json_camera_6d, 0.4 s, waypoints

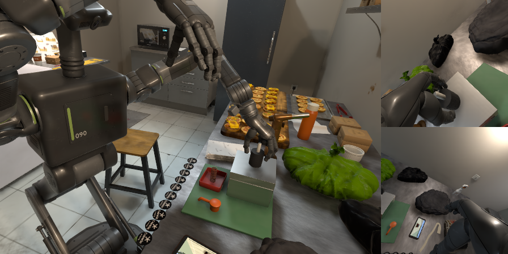R 1 -122 461, -7 88 46, 78 33 -52, 96, tips 15 -12 123, 21 106 124, 4 106 125, -13 107 122, -28 104 102. L 234 92 798, -7 88 46, -87 -28 40, 55, tips 15 -12 125, 23 -82 126, 6 -81 126, -10 -41 65, -22 -39 58. Base. Camera 606, 7 -88 -46
{"right": {"position": [0.001, -0.122, 0.461], "rotation": [0.618, -0.326, 0.715, 0.783, 0.334, -0.524], "gripper": 0.096, "thumb": [0.015, -0.012, 0.123], "index": [0.021, 0.106, 0.124], "middle": [0.004, 0.106, 0.125], "ring": [-0.013, 0.107, 0.122], "little": [-0.028, 0.104, 0.102]}, "left": {"position": [0.234, 0.092, 0.798], "rotation": [-0.484, 0.374, -0.791, -0.872, -0.280, 0.401], "gripper": 0.055, "thumb": [0.015, -0.012, 0.125], "index": [0.023, -0.082, 0.126], "middle": [0.006, -0.081, 0.126], "ring": [-0.010, -0.041, 0.065], "little": [-0.022, -0.039, 0.058]}, "base": [0.000, 0.000, 0.000]}

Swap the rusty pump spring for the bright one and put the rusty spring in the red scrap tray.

{"right": {"position": [0.002, -0.122, 0.461], "rotation": [0.618, -0.326, 0.715, 0.783, 0.333, -0.525], "gripper": 0.096, "thumb": [0.015, -0.012, 0.123], "index": [0.021, 0.106, 0.124], "middle": [0.004, 0.106, 0.125], "ring": [-0.013, 0.107, 0.122], "little": [-0.028, 0.104, 0.102]}, "left": {"position": [0.235, 0.092, 0.797], "rotation": [0.341, 0.454, -0.823, -0.938, 0.102, -0.332], "gripper": 0.055, "thumb": [0.015, -0.012, 0.125], "index": [0.023, -0.082, 0.126], "middle": [0.006, -0.081, 0.126], "ring": [-0.010, -0.041, 0.066], "little": [-0.021, -0.039, 0.059]}, "base": [0.000, 0.000, 0.000]}
